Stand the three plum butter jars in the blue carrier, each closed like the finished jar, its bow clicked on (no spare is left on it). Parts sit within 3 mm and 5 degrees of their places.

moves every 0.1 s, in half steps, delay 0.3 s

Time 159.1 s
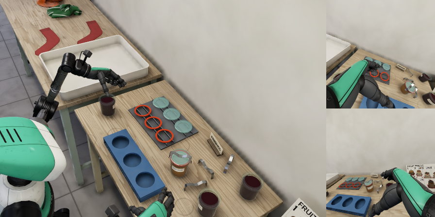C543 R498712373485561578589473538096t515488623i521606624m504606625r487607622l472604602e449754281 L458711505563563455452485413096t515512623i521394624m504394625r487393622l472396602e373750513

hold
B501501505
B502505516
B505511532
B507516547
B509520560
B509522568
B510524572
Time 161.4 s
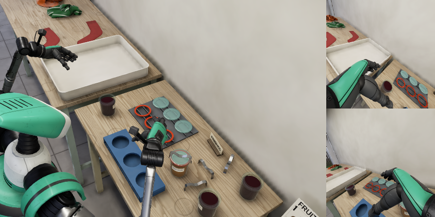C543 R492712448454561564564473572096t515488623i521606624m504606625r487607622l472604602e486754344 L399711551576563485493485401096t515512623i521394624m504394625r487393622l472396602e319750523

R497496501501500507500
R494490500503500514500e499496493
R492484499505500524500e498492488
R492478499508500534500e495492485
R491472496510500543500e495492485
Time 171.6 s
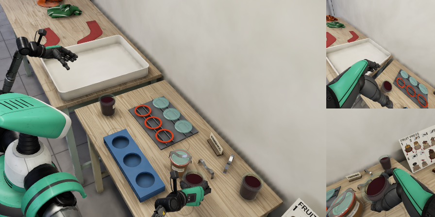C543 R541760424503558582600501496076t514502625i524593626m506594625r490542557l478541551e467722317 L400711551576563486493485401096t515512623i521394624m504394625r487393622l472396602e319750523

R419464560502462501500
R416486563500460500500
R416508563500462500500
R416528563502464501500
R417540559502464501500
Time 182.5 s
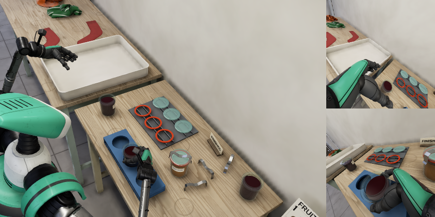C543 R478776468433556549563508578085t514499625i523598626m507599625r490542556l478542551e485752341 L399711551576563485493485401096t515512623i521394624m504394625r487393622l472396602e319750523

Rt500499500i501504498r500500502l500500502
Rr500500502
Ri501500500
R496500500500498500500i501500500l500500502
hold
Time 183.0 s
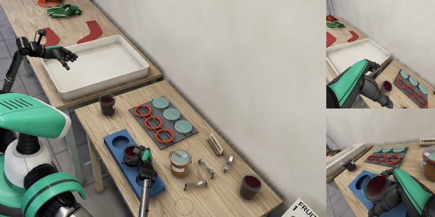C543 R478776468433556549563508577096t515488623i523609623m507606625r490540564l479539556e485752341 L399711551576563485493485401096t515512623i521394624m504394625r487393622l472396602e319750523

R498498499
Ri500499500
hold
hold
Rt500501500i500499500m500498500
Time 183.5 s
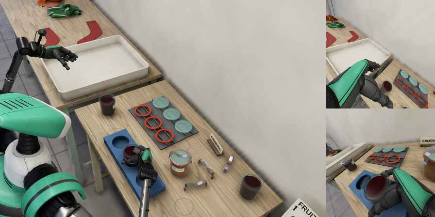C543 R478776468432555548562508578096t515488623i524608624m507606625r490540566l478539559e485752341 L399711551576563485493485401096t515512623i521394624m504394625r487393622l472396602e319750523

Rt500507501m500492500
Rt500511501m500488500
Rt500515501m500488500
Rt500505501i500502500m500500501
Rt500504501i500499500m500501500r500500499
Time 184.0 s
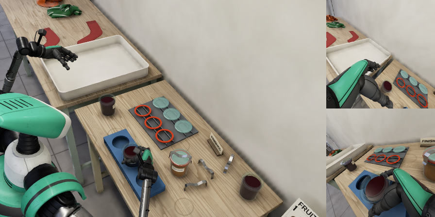C543 R478776468432556548562508578096t515490624i523602625m507604625r490540566l478539559e485752341 L399711551576563485493485401096t515512623i521394624m504394625r487393622l472396602e319750523

Rt501511502i500493502m500496500r500500497l501501498
Rt501518502i500490503m499491500
Rt501516501r500500497l501501497
Rt500518500i500490502m500491500r500500497
Ri500491502l500500498
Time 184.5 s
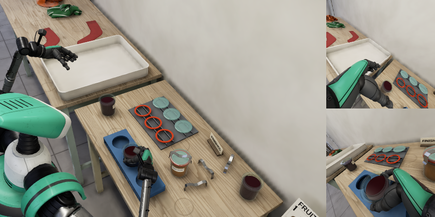C543 R478776468432555548562508578084t515501625i523602625m507597626r490540565l478539559e485752341 L399711551576563485493485401096t515512623i521394624m504394625r487393622l472396602e319750523

Rr500500497l500500498
Rt501518500i500494501l500500498
Rt501515500i500494501m499492500
Rt500506500i500498500m500497500r500501500
R496500498t500499500i500501500m501500500r500500501l500500501
Rt500498500i500502500m500501500
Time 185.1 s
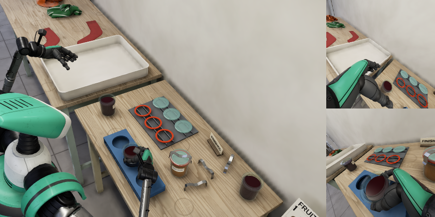C543 R478776468432555549562508578079t515502625i523599626m507595625r490540560l479540555e485752341 L399711551576563485493485401096t515512623i521394624m504394625r487393622l472396602e319750523

Rt500498501i500502500m500501500
Rt500498501i500501500m500502500
Rt500496500m500505500r500500501l500500501
Rt500491498i501501500m500509500r500500502l500500502
Rt501490497i501502499
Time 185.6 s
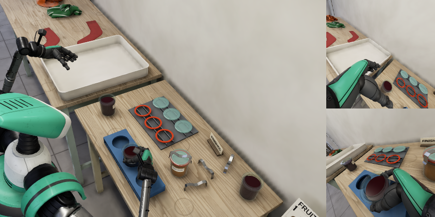C543 R478776468432555548562508578086t514499625i523602626m507597625r491540560l478540555e485752341 L399711551576563485493485401096t515512623i521394624m504394625r487393622l472396602e319750523

Rt501490497i501503499r500500502l500500502
Rt501495499i501503499r500500502l500500502
Rt501500500i501504499
Rt500502501r500500502
Rr500500502l501499502
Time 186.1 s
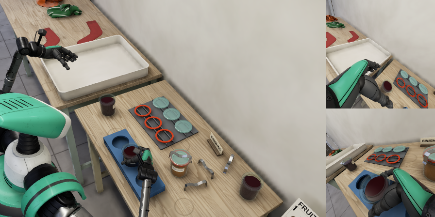C543 R478776468432555548562508578096t515486623i523604625m507606625r491540563l478540557e485752341 L399711551576563485493485401096t515512623i521394624m504394625r487393622l472396602e319750523

hold
hold
hold
Rr499500501
hold
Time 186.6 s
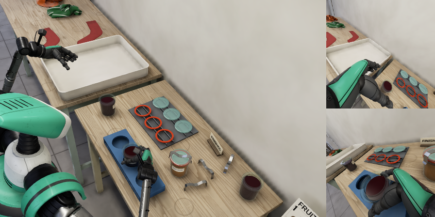C543 R478776468432555548562508578096t515488623i524607624m507606625r491540566l479539560e485752341 L399711551576563485493485401096t515512623i521394624m504394625r487393622l472396602e319750523

Ri500499500
R499494497
R505480493r500501500
R511462489
R519444484
R528434479500504500500i501504499
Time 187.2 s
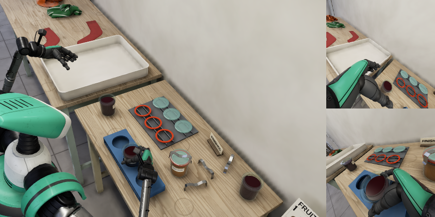C543 R478776467432555548562508578096t515488623i524604625m507606625r490540566l479539560e485752340 L399711551576563485493485401096t515512623i521394624m504394625r487393622l472396602e319750523

R541432474500510500500
R555436471501518498500
R574444468501528498500i500502499
R586460464501534498500
R592476465501538498500
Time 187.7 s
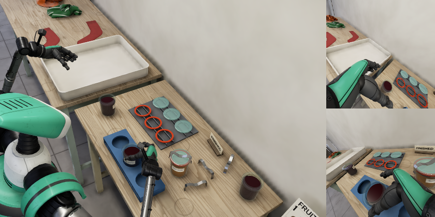C543 R484762463434556550565508576096t515488623i524604625m507606625r490541566l479539560e484746337 L399711551576563485493485401096t515512623i521394624m504394625r487393622l472396602e319750523

R595488463499538497500
R595496463499538497500
R595498463501538498500
R596500462501540498500
R598500462499540497500i500504499
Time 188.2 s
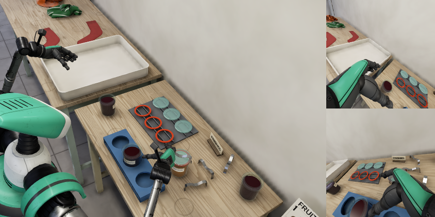C543 R505753455450556566582507556096t515488623i524602625m507606625r490541566l479539560e481737329 L399711551576563485493485401096t515512623i521394624m504394625r487393622l472396602e319750523

R595500463499540497500
R596500466499538497500
R596502466499538497500
R596502466499540497500e513508516
R594504465500540496500
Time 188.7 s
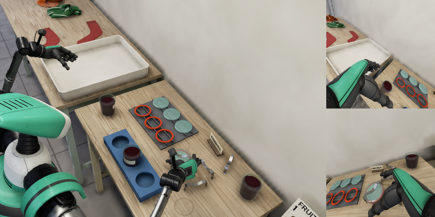C543 R534752445480557580598505521096t515488623i524605625m507606625r490541566l479539560e479735327 L399711551576563485493485401096t515512623i521394624m504394625r487393622l472396602e319750523

R594506467500540496500
R594514467499540497500
R593518469499540497500
R592524471499540497500
R590530470499540497500
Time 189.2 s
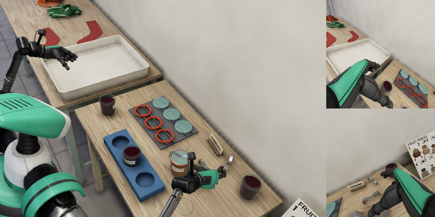C543 R560754436509558581599503486096t515488623i524606624m507606625r490541566l479539560e482738331 L399711551576563485493485401096t515512623i521394624m504394625r487393622l472396602e319750523

R589532472500540496500
R584530474500536496500
R569526479501530498500
R552520485501524498500
R532512491498516499500
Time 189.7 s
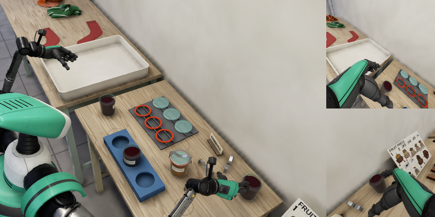C543 R583759428535558574590502456096t515488623i524606624m507606625r490541566l479539560e487746342 L399711551576563486493485401096t515512623i521394624m504394625r487393622l472396602e319750523

R517504496498508499500
hold
hold
hold
hold
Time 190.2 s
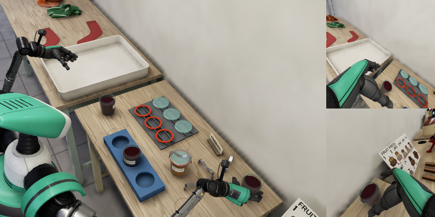C543 R598764423551557565578500438096t515488623i524606624m507606625r490541566l479539560e491750351 L399711551576563486493485401096t515512623i521394624m504394625r487393622l472396602e319750523

hold
R500500500
R500502500
R504510506
R509522515
R518538525e508510534
R526550530500502500500t500501500i500496501m499499500e509512547
R528550533t500507501i500490501m499493500
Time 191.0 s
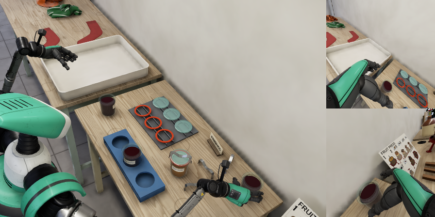C543 R598765423551557564578500438096t515488623i524606624m507606625r490541566l479539560e491751352 L399711551576563485493485401096t515512623i521394624m504394625r487393622l472396602e319750523

R525546534t500511501i500486501m500488500
R521538528t500515501i500488500m500488500
R517528522t500506500i500496500m500489500
R508518516t500505500i500502500m500495500
Rt500505500i500497500m500499500
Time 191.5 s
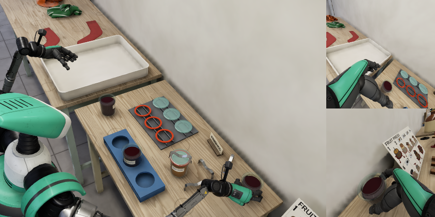C543 R605777431551557564578501437088t515494624i524596626m506600625r490541566l479539560e493754364 L399711551576563486493485401096t515512623i521394624m504394625r487393622l472396602e319750523

R500502504t500515501i499491501m500495500r500500498l500500498
Rt500524500i499485501m500489500r500500497
Rt501529499i499484501m500485499l501500497
Rt501528498r500500497
Rt501528498r500500497l501501497
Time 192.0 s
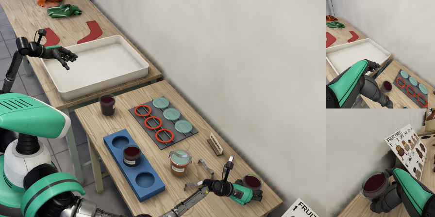C543 R607781434552557564578500437077t515502624i524594625m506594625r490541565l479539559e493755370 L399711551576563485493485401096t515512623i521394624m504394625r487393622l472396602e319750523

R499486502
R497470503500498500500r500500497l500500498
R480444502501490498500l500500498
R457418500501482498500t506528498r500501497l500500498
R434404497501474498500
R425406499500470500500t507529498m500486499r500501498l500501498e490464418
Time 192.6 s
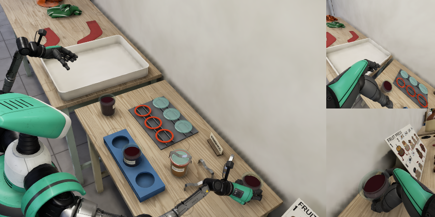C543 R607781434551558564578501437075t513503624i523593625m506593625r490540561l479540555e493755370 L399711551576563485493485401096t515512623i521394624m504394625r487393622l472396602e319750523

R422410500500468500500e488460424
R421412502502466501500e485460431
R417416502502464501500t506529498r500501499l500501499
R410424502502464501500
R403436503500464500500
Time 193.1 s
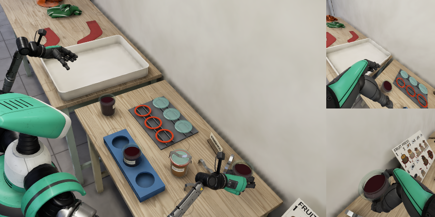C543 R591760435536558573590500456075t513502624i523593625m506593625r490541557l478541552e491748352 L399710551576563485493485401096t515512623i521394624m504394625r487393622l472396602e319750523

R397450503500464500500t506529498r499501499
R393466503502464501500
R390478504502466501500
R387486506502466501500
R387490506503466499500
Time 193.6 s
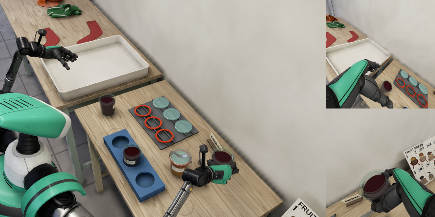C543 R567744437512558581599500485075t514502624i523593625m506593625r490542556l478542551e485739336 L400711551576563485493485401096t515512623i521394624m504394625r487393622l472396602e319750523

R389492506500466500500
R389492506500466500500
R389496506502466501500
R389504506502466501500
R395520509502464501500
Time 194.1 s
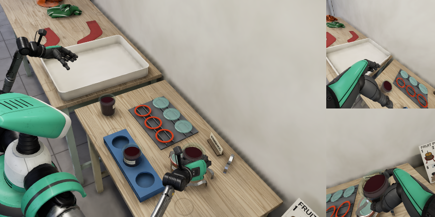C543 R537742439488557581599500514075t515502624i523593625m506592625r489543556l478542551e476730324 L400711551576563485493485401096t515512623i521394624m504394625r487393622l472396602e319750523

R402540507502462501500
R417562507500462500500
R430576506500464500500
R446574504501470503500
R460562503501478503500
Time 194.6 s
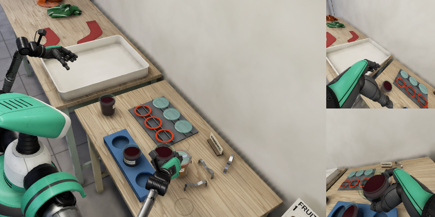C543 R512746441466557575591500541075t515502624i523593625m506592625r489543556l478542551e468722318 L399711551576563485493485401096t515512623i521394624m504394625r487393622l472396602e319750523

R475540503500484500500
R487522501
R494506500500496500500
R497500497
hold
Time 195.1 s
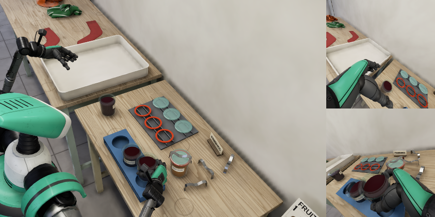C543 R496765442447557563577500564075t515502624i523593625m506592625r489543556l478542551e470726319 L400711551576563485493485401096t515512623i521394624m504394625r487393622l472396602e319750523

R501496498
hold
hold
R496496498501500498500
R495498496
R494500493499500497500
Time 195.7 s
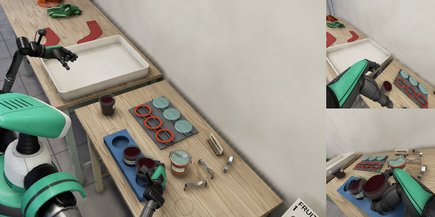C543 R495767442446557562576500565075t515502624i523593625m506592625r489543556l478542551e471726319 L399711551576563485493485401096t515512623i521394624m504394625r487393622l472396602e319750523

R496502494500500496500
R497506497
R496512498
R498516499
R499518497
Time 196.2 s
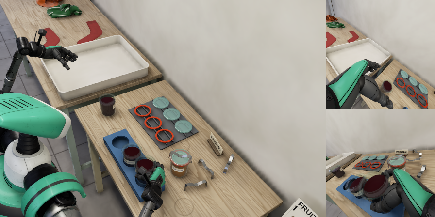C543 R494768441447558562576499565075t515502624i523593625m506592625r489543556l478542551e470726318 L399711551576563485493485401096t515512623i521394624m504394625r487393622l472396602e319750523

R501522498
R498526499
R498526499
R500520500
R500512500
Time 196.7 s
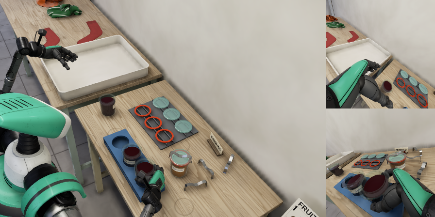C543 R494774441447558562576498566075t515502624i523593625m506592625r489543556l478542551e471727319 L399711551576563485493485401096t515512623i521394624m504394625r487393622l472396602e319750523

R498506499
hold
hold
hold
Rt502529498
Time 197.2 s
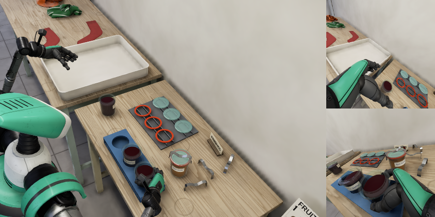C543 R494779441447558562576498565075t516502625i523593625m506592625r489543556l478542551e472729320 L399711551576563485493485401096t515512623i521394624m504394625r487393622l472396602e319750523

hold
R501494498
R501492498
R501492498
R501494498
R501496498
R501500498
hold
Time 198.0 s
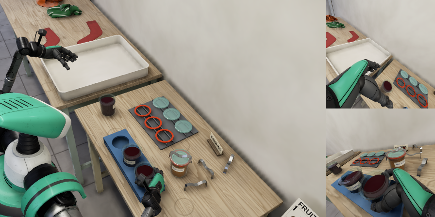C543 R494778441447558562576499565075t514502624i523593625m506592625r489543556l478542551e472728320 L399711551576563485493485401096t515512623i521394624m504394625r487393622l472396602e319750523

hold
hold
R498500499t502515501i500493501m500493500
Rt499500500i500499500m500500501
Rt500499500i500501500m500501500
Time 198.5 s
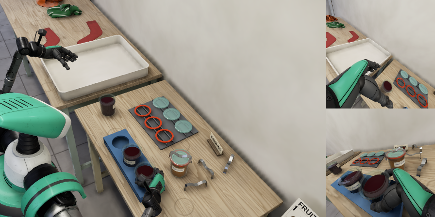C543 R494779441447558562576499565076t516502625i523593625m506592625r489543556l478542551e472728320 L399711551576563485493485401096t515512623i521394624m504394625r487393622l472396602e319750523

Rt500499500i500502500m500502500
Rt500499500i500502500m500502499
R500500500t500498500i500502500m500503500
Rt500492500i500504501m500508500r500500503l501498502
Rt500489498i500510499m500511500r500499504l500499503
Rr501497505l501498506
Ri500505498r500498506
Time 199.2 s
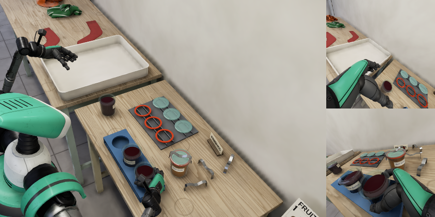C543 R494779441448558562576498565083t515498624i523597625m506596625r489543556l478542551e472728320 L399711551576563485493485401096t515512623i521394624m504394625r487393622l472396602e319750523

Rr500500504l500500503
Rr500501503l500500502
Rr500500502l500500502
hold
Ri501505498
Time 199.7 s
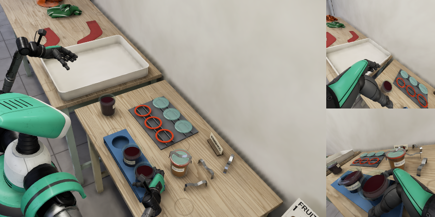C543 R494779441447558562576498565096t516488622i523604625m506606625r490541564l478540557e472728320 L399711551576563485493485401096t515512623i521394624m504394625r487393622l472396602e319750523

Rr500500501
Ri501506498
hold
Ri500504499
Ri500499500
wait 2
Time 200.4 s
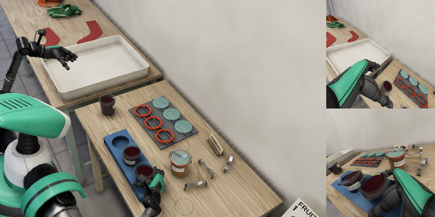C543 R494779441447558562576498565096t515488622i524608623m506606625r490540566l478539559e472728320 L399711551576563485493485401096t515512623i521394624m504394625r487393622l472396602e319750523

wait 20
Rt500512502i500490502m500495500
Ri500484502m500489500
Ri500484501m500488500
Rt500507500i500496500m500488500
Rt499501500i500502500m500495500
Rm500495500
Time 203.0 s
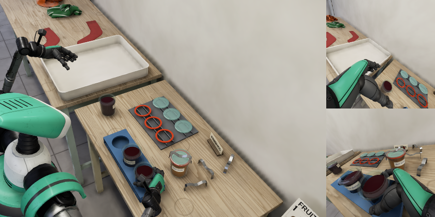C543 R494779441448558562576498565088t515496624i524597626m506601625r490540566l478539559e472728320 L399711551576563485493485401096t515512623i521394624m504394625r487393622l472396602e319750523

Rt500508501i500495500m500498500
Rt501517501i499490500m500494500r500500497l501500498
Rt501524500i499488500m500491499
Rm500490499r500500497l501501497
Ri499489500m500490499r500500497
Rl501500498
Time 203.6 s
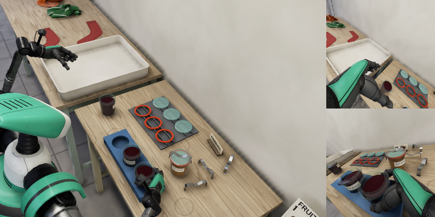C543 R494779441447558562576498565077t515500624i524592625m506592625r490540565l478539559e472728320 L399711551576563485493485401096t515512623i521394624m504394625r487393622l472396602e319750523

Rr500500497l500500498
hold
Rr500501497l500500498
hold
Rr500501497l500501498
R502500501
hold
Rt502523500r500501499l500501498
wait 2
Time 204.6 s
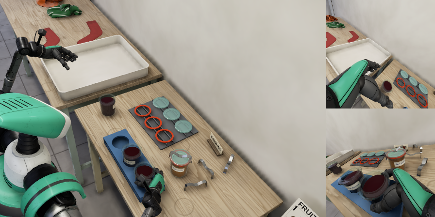C543 R494779441447558562575499566075t515501624i524591625m506591625r490541557l478541552e472729320 L399711551576563485493485401096t515512623i521394624m504394625r487393622l472396602e319750523

R501496498
R501494498
hold
R503494499
R503498499
R502500501
hold
R498500499
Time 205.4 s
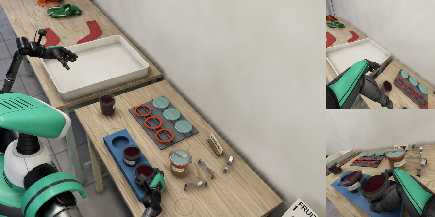C543 R495779441447558562576499565075t515501624i523591625m505591625r490542556l478542550e472728320 L399711551576563485493485401096t515512623i521394624m504394625r487393622l472396602e319750523

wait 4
Rt500511501i500494501m500495500
Rt499500500i499500500m500499500
Rt500499500i500501500m500501500
Rt500499500i500502500m500502500
Rt500499500i500502500m500503500
Rt500498500i500503500m500503500
